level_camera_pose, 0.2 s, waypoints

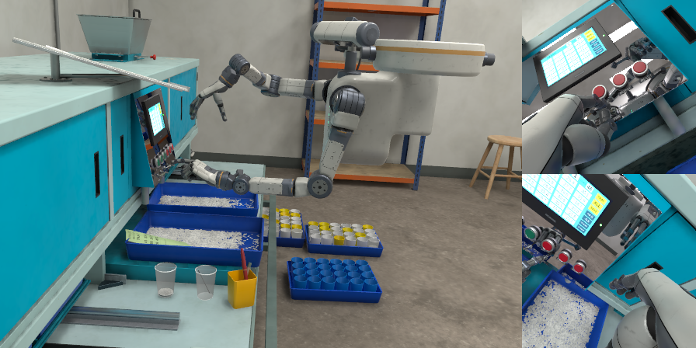R -176 303 1773, 0 100 0, -100 0 3, 96, tips 15 -12 123, 21 106 124, 4 106 125, -13 107 122, -28 104 102. L -250 495 1609, -84 51 19, 52 86 -3, 0, tips 33 -78 95, 29 -110 121, 5 -40 64, -10 -38 59, -22 -38 54. Camera 665, 2 28 96, 100 -5 0
R456576693500600500400500503096t500500500i500500500m500500500r500500500l500500500 L437624652416551519552586497000t500500500i500500500m500500500r500500500l500500500

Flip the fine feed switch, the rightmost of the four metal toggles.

L439624653t500500501i500499499m500501499
